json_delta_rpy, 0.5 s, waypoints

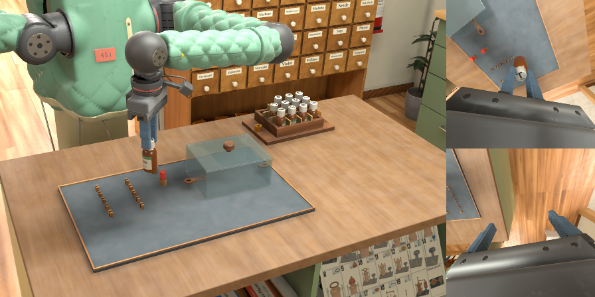R 598 -619 284, 0 0 -100, 0 -100 0, 110. L 770 -213 224, 1 0 -100, 63 -78 1, 23. Base. Camera 1794 -727 861, -71 50 -50, 56 83 4

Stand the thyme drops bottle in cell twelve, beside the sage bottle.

{"right": {"position": {"x": 0.0, "y": 0.4, "z": -0.3}, "rotation": {"roll": -0.1, "pitch": 0.1, "yaw": 0.0}}, "left": {"position": {"x": -85.4, "y": 181.1, "z": 4.7}, "rotation": {"roll": 0.3, "pitch": 0.5, "yaw": 0.0}, "grip": 0.00}}
